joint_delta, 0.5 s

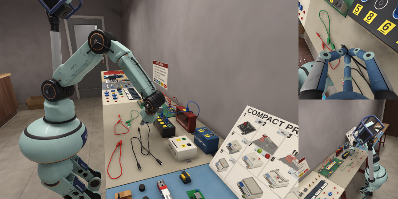R joints 32 40 96 41 71 25, 431 -120 79, -1 67 -74, 10 -74 -67, 5, tips 0 -13 146, 8 3 145, -9 3 145. Torso joints 287. Base. Camera 236 -915 499, 25 91 -33, 96 -27 -1

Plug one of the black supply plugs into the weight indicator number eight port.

R528416602602438266495i492499497m507499497 B500500500
